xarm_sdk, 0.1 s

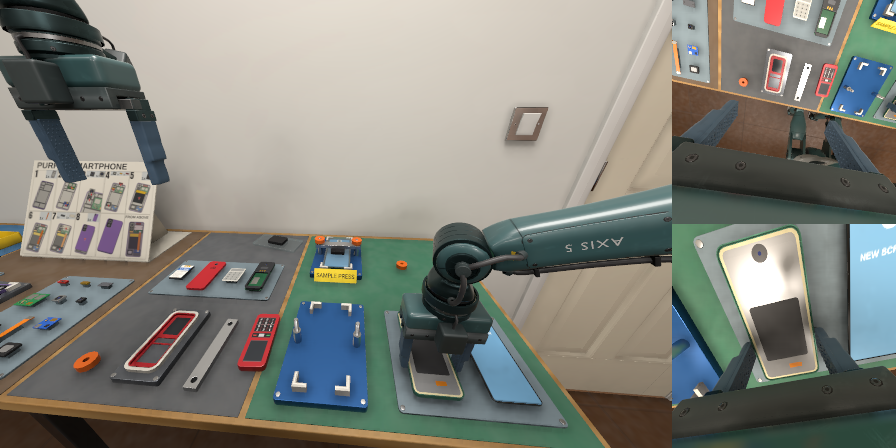R 372 -129 848, 0 0 -100, -1 -100 0, 74. L 388 316 1144, 0 0 -100, 0 -100 0, 110. Base. Camera 121 7 1207, 90 7 -43, 8 -100 0
right.set_servo_cartesian([371.8, -128.9, 847.8, 179.9, -0.1, -0.4])
right.set_gripper_position(569)
left.set_servo_cartesian([388.5, 316.5, 1143.6, -179.8, 0.1, 0.0])
left.set_gripper_position(850)
base.move(0.0, 0.0, 0.0)

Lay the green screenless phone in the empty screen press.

right.set_servo_cartesian([371.8, -128.9, 853.8, 180.0, -0.1, -0.4])
right.set_gripper_position(493)
base.move(-0.2, 0.0, 0.0)
